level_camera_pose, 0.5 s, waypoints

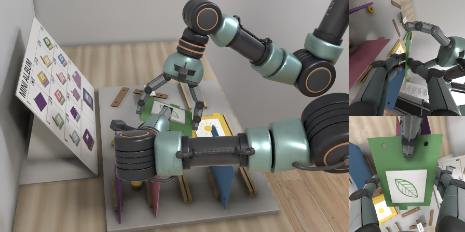R 4 562 776, -28 92 -28, -96 -26 12, 113, tips 0 -66 146, 12 64 147, -12 64 147. L -5 547 719, 18 41 89, 32 -88 34, 0, tips 0 7 145, 12 -6 146, -12 -6 147. Base. Camera 1554, 2 59 81, 100 -3 0
R501640444472592472404474512113t500500500i500500500m500500500 L499637430518541589532412534000t500500500i500500500m500500500 B500500500

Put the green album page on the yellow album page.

R501640444472592472404474512098t500526502i500480502m500481502 L499637430518541589531412534012t500510501i500490500m500489500
